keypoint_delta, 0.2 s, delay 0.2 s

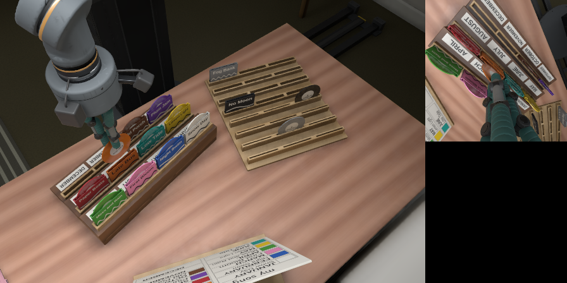R -190 594 387, 1 100 1, -74 0 67, 6. Base. Camera 764, 0 84 54, 100 0 0

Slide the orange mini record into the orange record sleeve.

R502505501494501501501501495
